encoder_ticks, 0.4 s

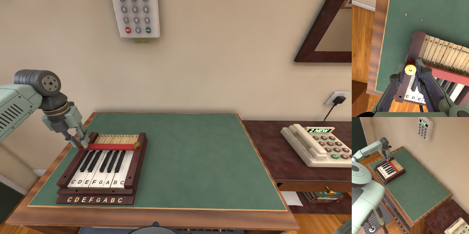R joints -71 103 78 99 75 100 -22, 696 168 108, 0 0 -100, -15 -99 0, 24. Torso joints 616. Base. Camera 234 -34 516, 71 -31 -64, -40 -92 0
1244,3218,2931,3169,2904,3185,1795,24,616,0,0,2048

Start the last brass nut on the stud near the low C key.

1245,3215,2929,3169,2906,3187,2368,0,616,0,0,2048
